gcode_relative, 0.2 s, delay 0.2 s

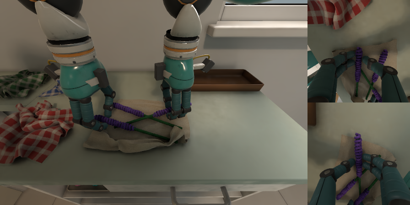R 414 -47 826, 1 0 -100, -95 -31 -1, 16, tips 0 -17 145, 12 16 146, -12 16 146. L 380 125 829, -1 0 -100, 96 -29 -1, 16, tips 0 17 145, 12 -16 146, -12 -17 146. Base. Head 0 42. Camera 192 0 1050, 74 0 -67, 0 -100 0

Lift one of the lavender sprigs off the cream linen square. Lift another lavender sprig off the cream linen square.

T1 G91 G1 X0.0 Y0.0 Z0.0 A0.0 B0.0 C0.0 S0.0
T1 M100 (index) 0.0 -0.9 0.5
T1 M100 (middle) 0.0 -0.9 -0.2
T2 G91 G1 X0.0 Y0.0 Z0.0 A0.0 B0.0 C0.0 S0.6
